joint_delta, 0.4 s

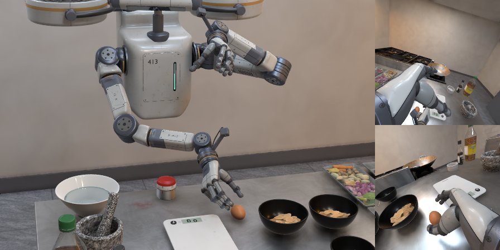R joints 48 -3 -68 65 -16 -61 137, 599 111 910, 56 56 -61, 73 -68 5, 67, tips 15 6 124, 24 88 125, 6 88 125, -10 41 66, -22 39 59. L joints 83 46 -44 136 46 -90 116, 444 59 1278, 54 -68 -50, -84 -47 -27, 96, tips 15 12 123, 21 -106 124, 4 -106 125, -13 -107 122, -28 -104 102. Torso joints 601. Camera 2153 -455 1815, -89 24 -38, 25 97 2

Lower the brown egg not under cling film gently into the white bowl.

R540459407368520561602490t500504500i500494500m500495500r500500500l500500501 L501499500499501500500500
